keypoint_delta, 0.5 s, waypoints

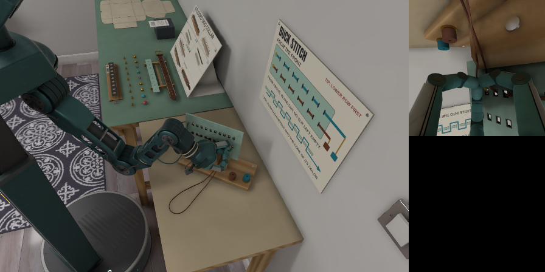R 113 771 621, 75 49 44, -16 -51 84, 0, tips 0 -6 137, 10 6 137, -6 4 138. Base. Camera 889, 3 74 67, 100 -4 0

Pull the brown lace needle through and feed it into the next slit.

R499516493499506495498501503t500504498i497499498m505497497 B500500499
